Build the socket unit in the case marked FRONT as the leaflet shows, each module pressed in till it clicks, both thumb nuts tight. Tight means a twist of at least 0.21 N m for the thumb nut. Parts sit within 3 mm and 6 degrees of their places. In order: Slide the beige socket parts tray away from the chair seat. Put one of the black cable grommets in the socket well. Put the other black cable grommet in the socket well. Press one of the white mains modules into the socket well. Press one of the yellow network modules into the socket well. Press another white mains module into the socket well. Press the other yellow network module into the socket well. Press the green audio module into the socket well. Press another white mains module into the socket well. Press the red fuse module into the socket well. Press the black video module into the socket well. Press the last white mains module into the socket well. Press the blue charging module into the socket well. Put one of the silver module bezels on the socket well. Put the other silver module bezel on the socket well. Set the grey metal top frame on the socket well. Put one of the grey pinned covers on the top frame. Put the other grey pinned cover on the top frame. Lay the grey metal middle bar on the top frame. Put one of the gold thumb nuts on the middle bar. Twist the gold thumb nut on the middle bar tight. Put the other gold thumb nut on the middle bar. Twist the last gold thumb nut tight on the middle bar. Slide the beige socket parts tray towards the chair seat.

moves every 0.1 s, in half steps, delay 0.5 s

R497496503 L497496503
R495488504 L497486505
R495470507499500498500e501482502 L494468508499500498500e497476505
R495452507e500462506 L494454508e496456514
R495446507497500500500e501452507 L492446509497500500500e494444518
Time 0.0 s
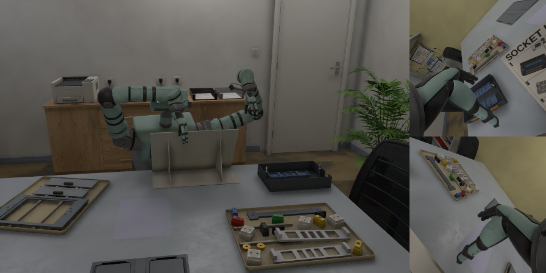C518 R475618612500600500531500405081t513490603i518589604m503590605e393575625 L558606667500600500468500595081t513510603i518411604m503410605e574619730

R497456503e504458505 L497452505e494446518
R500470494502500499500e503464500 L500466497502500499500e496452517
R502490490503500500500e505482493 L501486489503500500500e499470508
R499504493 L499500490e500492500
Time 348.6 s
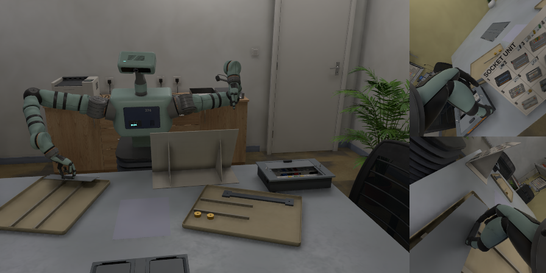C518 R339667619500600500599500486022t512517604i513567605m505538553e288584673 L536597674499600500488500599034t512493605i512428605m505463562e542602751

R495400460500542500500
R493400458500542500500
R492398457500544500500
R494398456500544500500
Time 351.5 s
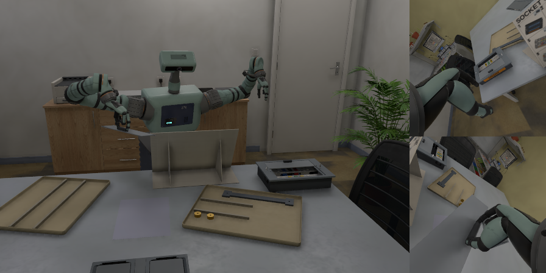C518 R422600589500600500583500445022t512517604i513567605m505538553e352577650 L586597730500600500456500590034t512493605i512428605m505463562e566602804

B505505509
B513508518
B523515532
B532522545
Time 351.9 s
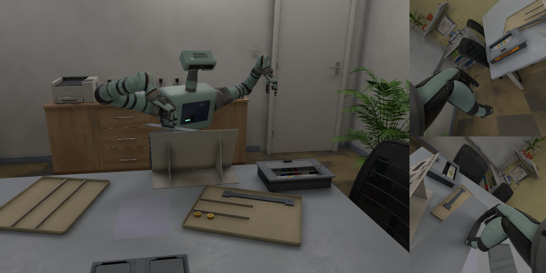C518 R464599597499600499591500459022t512517604i513567605m505538553e384577646 L603597762499600499443500582034t512493605i512428605m505463562e570602832

B539528556
B544533564
B547536570
B548537572
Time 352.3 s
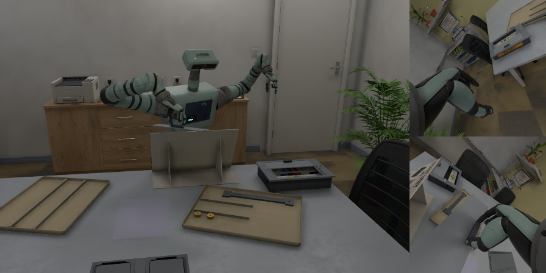C518 R473600597501600500593499463022t512517604i513567605m505538553e394577642 L604596768501600500439501579034t512493605i512428605m505463562e571602837

B548537571
B545534567
B541531561
B535526552
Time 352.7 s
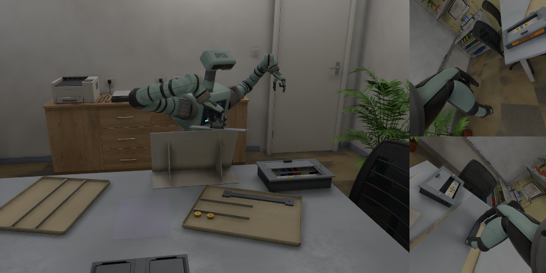C518 R519600594500600500598500479022t512517604i513567605m505538553e433577625 L621597785500600500427500568034t512493605i512428605m505463562e575602847

B527519539
B517512525
B508506511
hold
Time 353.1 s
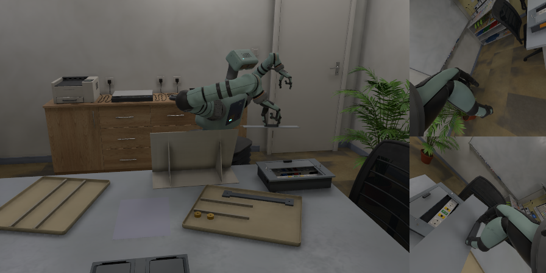C518 R577600602500600500600500500022t512517604i513567605m505538553e485577614 L636597809500600500414500551034t512493605i512428605m505463562e577602860

R493498498502500499500
hold
hold
hold
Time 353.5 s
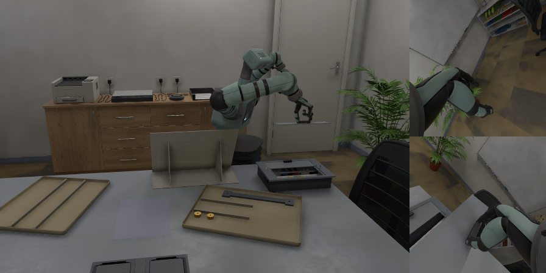C518 R610599612500600499599501512022t512517604i513567605m505538553e516577612 L642597826500600499408500540034t512493605i512428605m505463562e577602868

hold
hold
R494494500t507542479
hold
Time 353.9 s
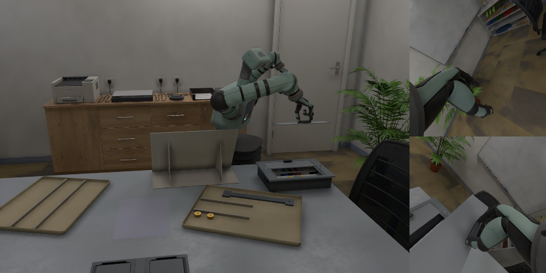C518 R609600612500600500599500513022t512517604i513567605m505538553e517577612 L640596826500600500408500539034t512493605i512428605m505463562e577602869

R498500501
R500526503
R501556504
R500586506
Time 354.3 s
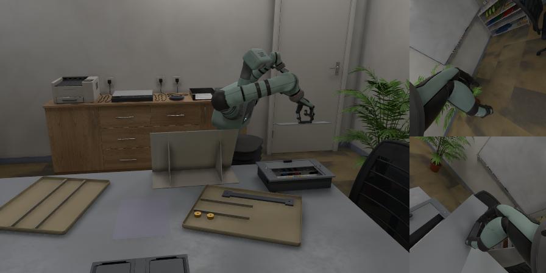C518 R610600612500600500599500513022t512517604i513567605m505538553e517577612 L641597826500600500408500539034t512493605i512428605m505463562e577602869

R500608506
R501618507
R501620507500498500500
R501620507
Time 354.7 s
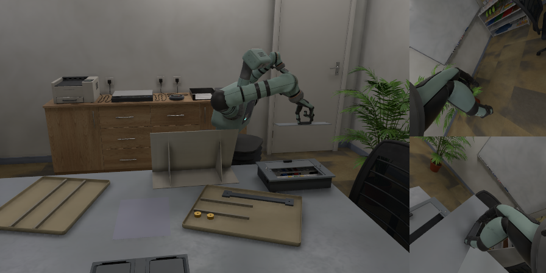C518 R610602612500600500599500513022t515517604i512566605m505538553e517577612 L641597826500600500408500539034t512493605i512428605m505463562e577602869

R502616506t503543479i509451474
R500600506
R498578504
R498544504
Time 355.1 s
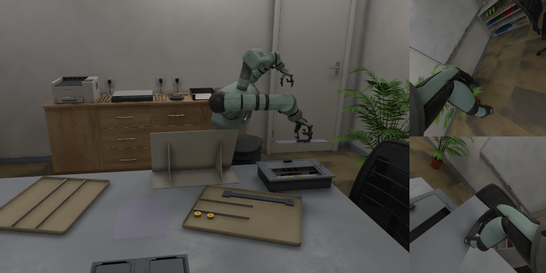C518 R611625613500600500599500513022t515517604i512566605m505538553e515579612 L641597826500600500408500539034t512493605i512428605m505463562e577602869

hold
hold
Rt502543479
Rt501541481i508453477m500500499
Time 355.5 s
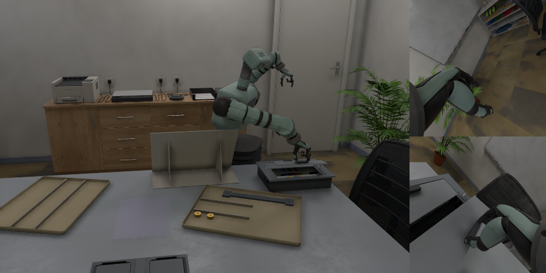C518 R611651614500600500599500514022t515517604i512566605m505538553e519583610 L641597826500600500408500539034t512493605i512428605m505463562e577602869

R500502506t500535486i507458483
R499506511502498499500t500530490i506463487
R498508510t501527492i504466489
R498506504t503525493i504468491
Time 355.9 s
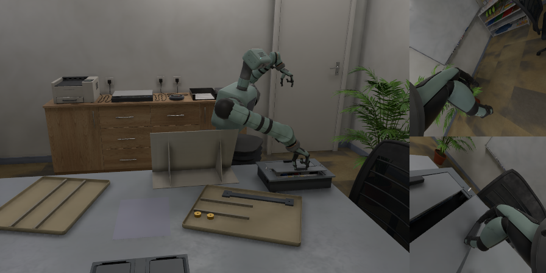C518 R611657615500600500599500514022t515517604i512566604m505538553e521584609 L641597826500600500408500539034t512493605i512428605m505463562e577602869

R498506501i503472492
R499504498t505526493i499474492
Rt507525494
R498498501t507524494i502475493
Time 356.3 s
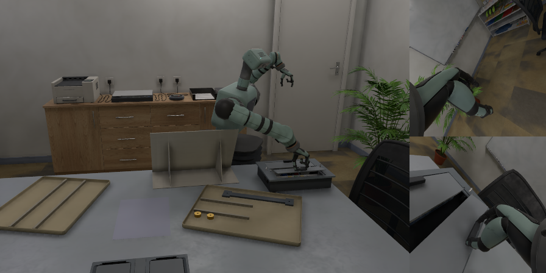C518 R611658616500600500599500514023t511516604i513566605m505538552e522585609 L641597826500600500408500539034t512493605i512428605m505463562e577602869

Ri503476493
hold
Rt505524494
R497496500500502500500i501477494
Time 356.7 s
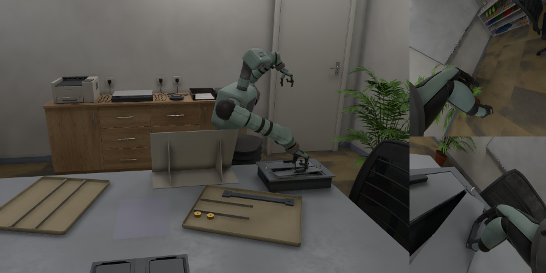C518 R611660616500600500599500515024t509514604i514564605m505538552e522585608 L641597826500600500408500539034t512493605i512428605m505463562e577602869

hold
R497496497
R498496494
R499496493
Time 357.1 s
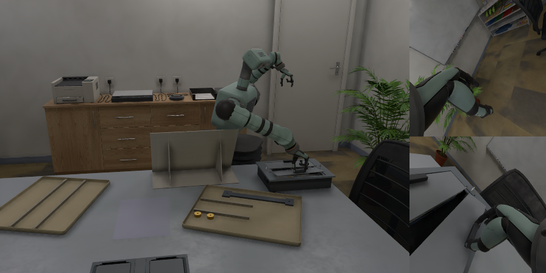C518 R611660616500600500599500515025t511513604i514563605m505538552e522585608 L641597826500600500408500539034t512493605i512428605m505463562e577602869

R500498494t506524495
R503498497
R506496500
R504496505
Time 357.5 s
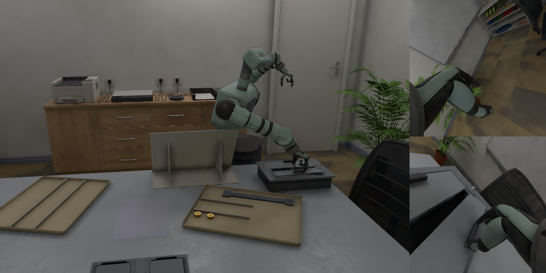C518 R611660616500600500599500514025t511513604i513563605m505538552e522585609 L641597826500600500408500539034t512493605i512428605m505463562e577602869

R501496507
R501496507i502480494
R500496506
R498500501
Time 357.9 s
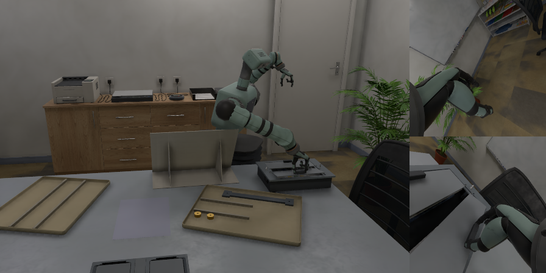C518 R611661615500600500599500514025t511512605i513562605m505538552e523586608 L641597826500600500408500539034t512493605i512428605m505463562e577602869

R497506497
R497508497t507526494
R497506497499502498500
R499502498
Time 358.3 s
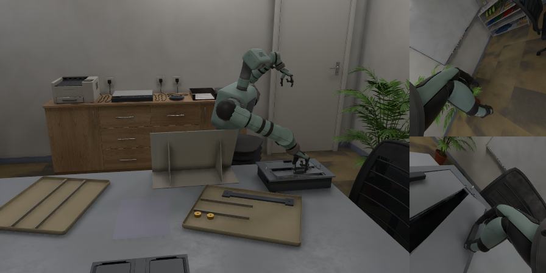C518 R612661615500600500599500514026t511511605i513562605m505538552e523586608 L641597826500600500408500539034t512493605i512428605m505463562e577602869

hold
hold
hold
hold
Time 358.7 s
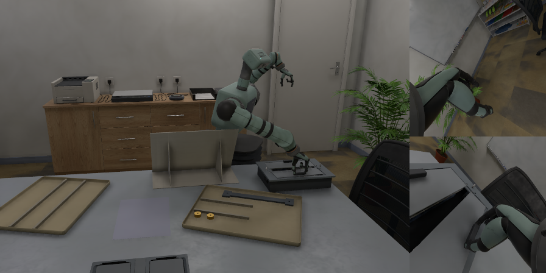C518 R612663615500600500599500514026t511511605i513562605m505538552e523586608 L641597826500600500408500539034t512493605i512428605m505463562e577602869

R499502498
Re495518497
Rt508525494
Re490520498
Re490524498
Re490526498
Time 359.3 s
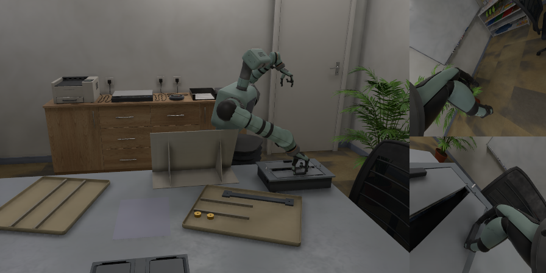C518 R612663615500600500599500514026t511512605i513562605m505538552e524586608 L641597826500600500408500539034t512493605i512428605m505463562e578602869

Re487528498
Re487536498
Re485544497
Re487550498
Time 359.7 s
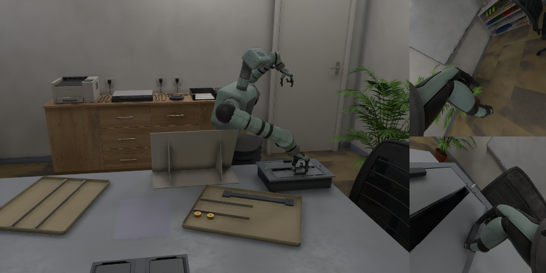C518 R612663615500600500599500514026t512511604i513562605m505538552e522590608 L641597826500600500408500539034t512493605i512428605m505463562e577602869

Re484566500
Re484580503
Re490584506
Re496592511
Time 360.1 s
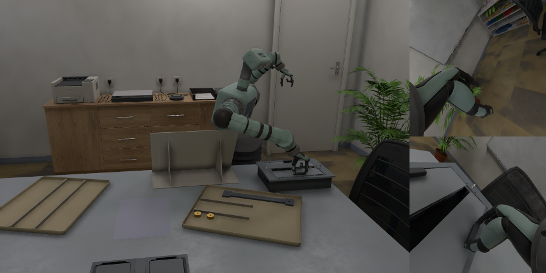C518 R612663615500600500599500514026t512511604i513562605m505538552e520596607 L641597826500600500408500539034t512493605i512428605m505463562e578602869

R499498498500500500500
hold
hold
hold
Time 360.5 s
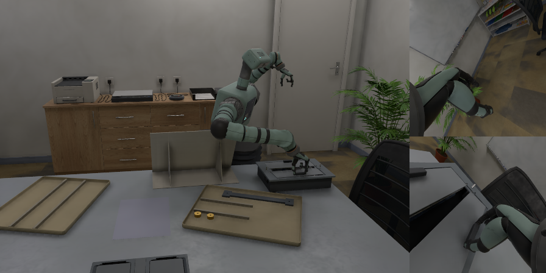C518 R612663615500600500599500514026t512511604i513562605m505538552e517608607 L641597826500600500408500539034t512493605i512428605m505463562e577602869

hold
R499498498500500500500
Re502484499
Re502476499
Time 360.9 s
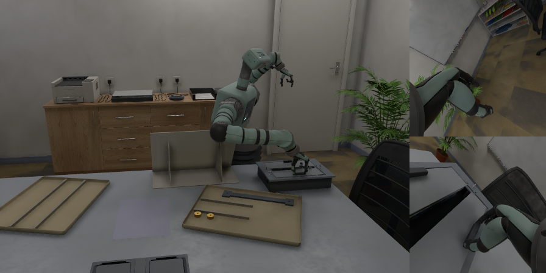C518 R611663615499600500599501515026t514511604i513562605m505538552e516610607 L641597826500600500408500539034t512493605i512428605m505463562e578602869

Re502474499
hold
hold
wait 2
R498498501500500500500
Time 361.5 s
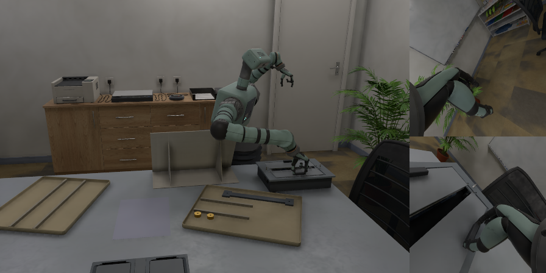C518 R611663615499600499599501516026t514511604i512562605m505538552e517608607 L641597826500600500408500539034t512493605i512428605m505463562e578602869

L498494501e493490501
L497488503e486478502
Rt504525495i502481495e501504502 L496482501e481468503
R499500498e501504502 L496478501e481462503
Re501502504 L497474503e484460503
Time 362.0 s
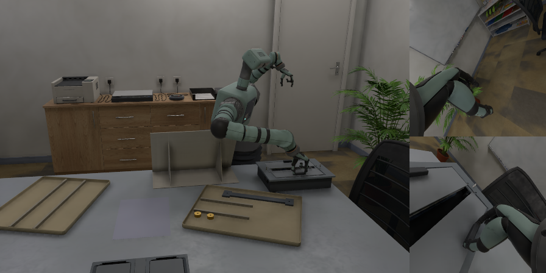C518 R611663615499600499599501516026t514511604i512562605m505538552e517606607 L641597826500600500408500539034t512493605i512428605m505463562e577602869

Re502500506 L498468501e485456505
Re501500507 L499466498e488452505
Re502498509 L499464498e488450505
Re502496509 L497460500499500498500e490450506
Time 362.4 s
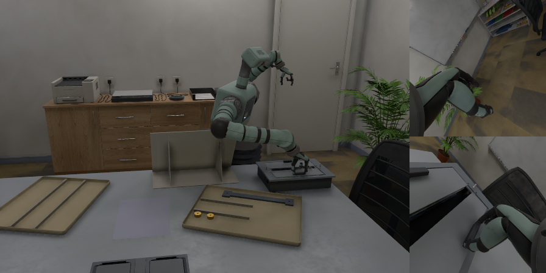C518 R611663615499600500599501516026t514511604i512562605m505538552e517606607 L641594826500600500408500539034t512493605i512428605m505463562e575598869

Re502494512 L498458501e491450505
Re502492512 L500456500e494448505
Re502492512 L500456500e497448505
Re503490513 L500458500e497450505
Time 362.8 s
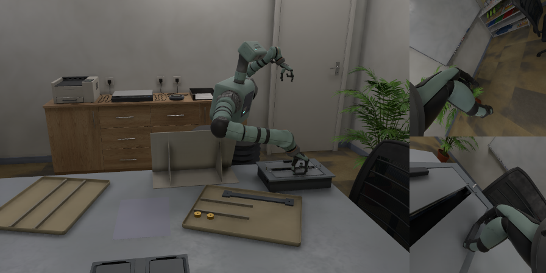C518 R611663615499600500599501516026t514511604i512562605m505538552e517605608 L641587826500600500408500539034t512493605i512428605m505463562e572588870

Re502488514 L499458498e497450505
R498498501e503488516 L499458498e495452504
Rt503525495e505486515 L498462501e495454504
Re503486513 L498466501e498460504
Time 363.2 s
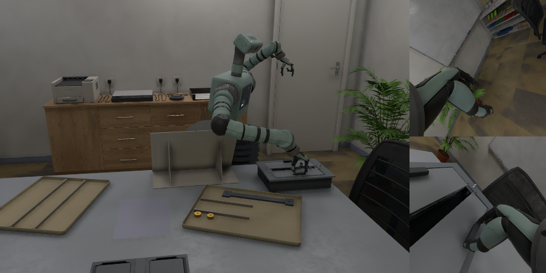C518 R611663615499600500599501516026t514511604i512562605m505538552e518604610 L641578826501600499408501539034t512493605i512428605m505463562e570576871

Re503490510 L500470500e500466503
R500496500e502492509 L500474500e501472502
Re502492506 L500478500501500502500e503480500
Re501494504 L500482500e503484500
